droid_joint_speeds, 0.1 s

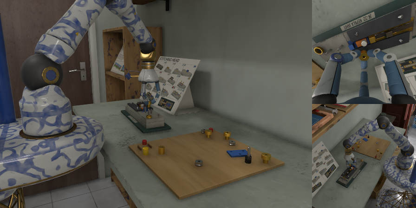R joints -21 36 10 94 -7 51 -2, 496 234 90, -1 -1 -100, 81 59 -1, 19, tips 0 -17 146, 15 8 146, -15 9 146. Torso joints 587. Base. Camera 39 -784 351, 42 87 -24, 90 -44 -1

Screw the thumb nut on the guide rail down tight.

[-0.33, 0.00, -0.47, -0.03, 0.39, 0.01, 1.76, 0.97, 0.000, 0.000, 0.000, 0.000, 0.000, 0.000, 0.000, 0.000, 0.000, 0.000, 0.000, 0.000, 0.00]
